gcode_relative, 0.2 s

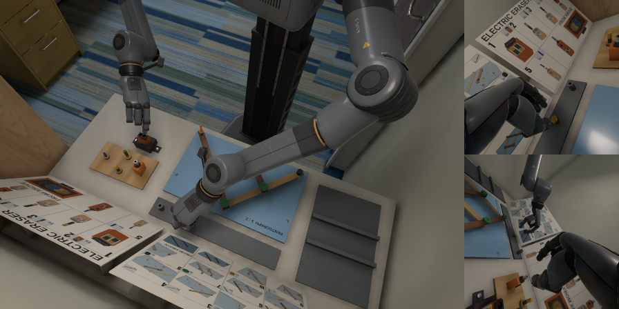R 509 -115 990, 46 14 -88, 48 79 38, 17, tips 17 24 124, 26 69 125, 6 44 75, -13 41 66. L 618 150 908, -1 1 -100, -95 33 1, 21, tips 17 -28 123, 25 -66 125, 6 -66 125, -13 -40 66. Base. Camera 748 364 1696, -40 -26 -88, -58 81 3

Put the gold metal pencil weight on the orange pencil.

T1 G91 G1 X14.5 Y-7.7 Z-6.0 A1.0 B1.1 C-4.2 S16.3
T2 G91 G1 X-0.3 Y-0.3 Z-21.7 A0.0 B0.0 C0.0 S21.6
